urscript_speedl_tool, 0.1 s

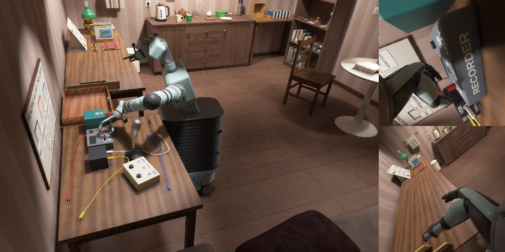R -452 762 2069, -92 36 15, 30 40 87, 81, tips 13 -10 103, 18 89 104, 3 90 105. L -443 922 1284, 6 46 -89, 100 0 7, 15, tips 14 -20 90, 14 -59 92, 5 -37 63. Base. Camera 998, 2 55 83, 100 -4 0

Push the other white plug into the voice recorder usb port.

speedl(in_tool([0.000, 0.000, 0.000, 0.00, 0.00, 0.00]), a=5) # right
rq_move(0) # right
set_thumb([0.000, 0.000, 0.000]) # right
set_index([0.000, 0.000, 0.000]) # right
set_middle([0.000, 0.000, 0.000]) # right
speedl(in_tool([-0.083, 0.019, -0.177, 0.00, 0.00, 0.00]), a=5) # left
rq_move(196) # left
set_thumb([0.000, 0.000, 0.000]) # left
set_index([0.000, 0.000, 0.000]) # left
set_middle([0.000, 0.000, 0.000]) # left
set_base([0.000, 0.000, 0.00])
